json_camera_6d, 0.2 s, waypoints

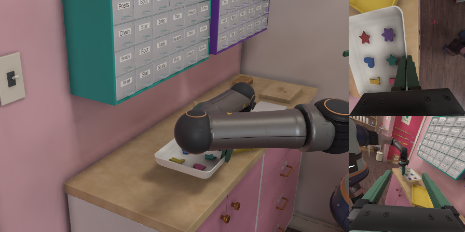R 564 -171 1327, -88 24 -41, -47 -57 67, 80. L 150 119 1259, -10 76 64, 85 41 -34, 3. Camera 693, 1 -92 -40
{"right": {"position": [0.564, -0.171, 1.327], "rotation": [0.070, -0.785, -0.616, -0.474, -0.570, 0.671], "gripper": 0.080}, "left": {"position": [0.150, 0.119, 1.259], "rotation": [0.520, -0.512, 0.684, 0.848, 0.406, -0.340], "gripper": 0.003}}

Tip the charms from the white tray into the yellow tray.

{"right": {"position": [0.565, -0.171, 1.327], "rotation": [0.071, -0.785, -0.616, -0.474, -0.570, 0.671], "gripper": 0.080}, "left": {"position": [0.185, 0.102, 1.293], "rotation": [0.511, -0.521, 0.684, 0.853, 0.401, -0.333], "gripper": 0.000}}
